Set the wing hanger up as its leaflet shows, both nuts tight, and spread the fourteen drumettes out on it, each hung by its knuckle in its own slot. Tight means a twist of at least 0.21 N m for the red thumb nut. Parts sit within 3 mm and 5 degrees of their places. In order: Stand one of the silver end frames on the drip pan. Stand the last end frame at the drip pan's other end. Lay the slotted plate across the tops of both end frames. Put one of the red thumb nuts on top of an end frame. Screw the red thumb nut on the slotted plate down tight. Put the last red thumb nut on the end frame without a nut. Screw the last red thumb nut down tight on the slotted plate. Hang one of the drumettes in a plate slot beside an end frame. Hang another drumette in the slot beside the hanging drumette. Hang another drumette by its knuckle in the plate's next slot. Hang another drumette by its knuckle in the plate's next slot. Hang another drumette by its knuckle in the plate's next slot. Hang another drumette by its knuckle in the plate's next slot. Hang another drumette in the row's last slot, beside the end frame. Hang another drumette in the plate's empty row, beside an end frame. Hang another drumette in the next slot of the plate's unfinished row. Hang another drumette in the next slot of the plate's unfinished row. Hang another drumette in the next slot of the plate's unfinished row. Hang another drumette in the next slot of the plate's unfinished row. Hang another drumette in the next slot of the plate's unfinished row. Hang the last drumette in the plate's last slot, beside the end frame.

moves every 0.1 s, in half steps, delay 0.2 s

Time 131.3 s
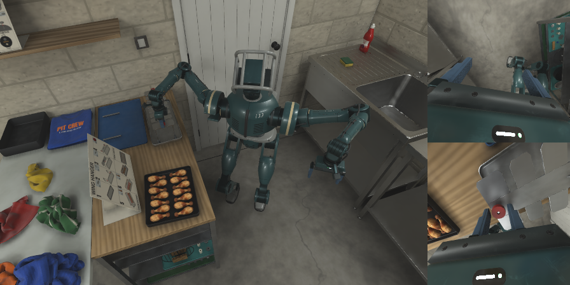C547 R409757529499600501474499597037e443706596 L611745412501600501406500533110e660699468

R500500500500392500500
R500500500500392500500e492526502
R500500500502392499500
R500500500502392499500
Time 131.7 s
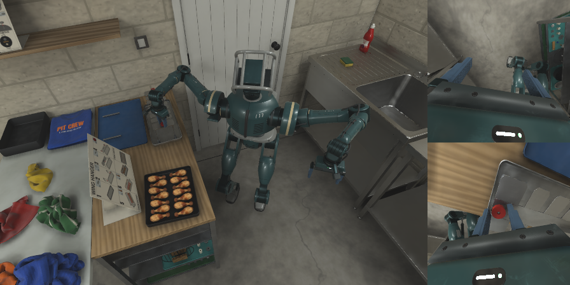C547 R409757529499600501413499548037e441712596 L611745412501600501406500533110e660699468

R500500500502394499500
R500500500502394499500e498506501
R500500500501392497500
R500500500501392497500
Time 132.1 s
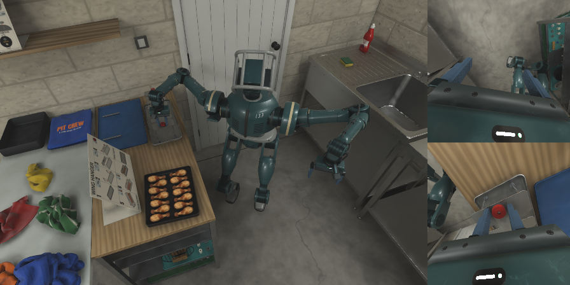C547 R409757529499600501404499471037e440715596 L611745412501600501406500533110e660699468

R500500500500392500500e504490500
R500500500500392500500
R502500499502392499500
R500500500502392499500e499498498
